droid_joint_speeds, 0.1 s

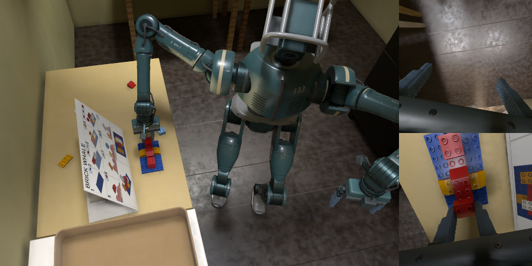R joints 45 119 -91 126 -98 45 -12, 165 -496 77, 0 -1 -100, 38 -93 1, 31. L joints 120 46 -104 92 110 -97 44, 477 246 351, 0 0 -100, 0 100 0, 110. Torso joints 352. Base. Camera 979 -186 1292, -59 -6 -81, -16 99 4

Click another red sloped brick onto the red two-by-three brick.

[-0.02, -0.10, -0.04, -0.07, -0.07, -0.04, 0.06, 0.99, 0.00, 0.00, 0.00, 0.00, 0.00, 0.00, 0.00, 0.00, 0.000, 0.000, 0.000, 0.00]
